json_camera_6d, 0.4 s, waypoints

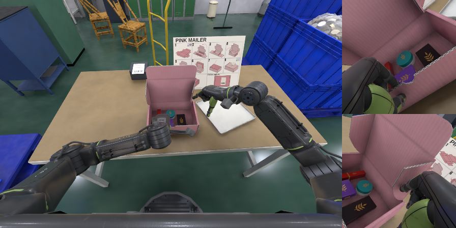R 137 -41 610, -29 52 80, -56 -78 30, 63, tips 15 -7 124, 15 97 126, 7 43 74, -10 40 66, -21 39 59. L -23 73 632, 1 49 87, 4 87 -49, 0, tips 15 -43 120, 17 -54 123, 7 -45 63, -10 -42 56, -22 -42 51. Base. Head 0 52. Camera 1395, 0 -62 -79
{"right": {"position": [0.137, -0.041, 0.610], "rotation": [-0.778, 0.360, -0.515, -0.556, -0.776, 0.297], "gripper": 0.063, "thumb": [0.015, -0.007, 0.124], "index": [0.015, 0.097, 0.126], "middle": [0.007, 0.043, 0.074], "ring": [-0.010, 0.040, 0.066], "little": [-0.021, 0.039, 0.059]}, "left": {"position": [-0.023, 0.073, 0.632], "rotation": [0.999, -0.042, 0.011, 0.042, 0.869, -0.493], "gripper": 0.000, "thumb": [0.015, -0.043, 0.120], "index": [0.017, -0.054, 0.123], "middle": [0.007, -0.045, 0.063], "ring": [-0.010, -0.042, 0.056], "little": [-0.022, -0.042, 0.051]}, "base": [0.000, 0.000, 0.000], "head": [-0.002, 0.908]}

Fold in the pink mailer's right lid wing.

{"right": {"position": [0.096, -0.046, 0.613], "rotation": [-0.918, 0.162, -0.362, -0.309, -0.864, 0.397], "gripper": 0.064, "thumb": [0.015, -0.007, 0.124], "index": [0.017, 0.106, 0.123], "middle": [0.007, 0.044, 0.074], "ring": [-0.010, 0.040, 0.066], "little": [-0.022, 0.039, 0.059]}, "left": {"position": [-0.025, 0.083, 0.644], "rotation": [1.000, -0.026, 0.016, 0.030, 0.859, -0.512], "gripper": 0.000, "thumb": [0.020, -0.070, 0.105], "index": [0.023, -0.025, 0.105], "middle": [0.007, -0.045, 0.063], "ring": [-0.011, -0.043, 0.056], "little": [-0.021, -0.042, 0.051]}, "base": [0.000, 0.000, 0.000], "head": [0.001, 0.907]}
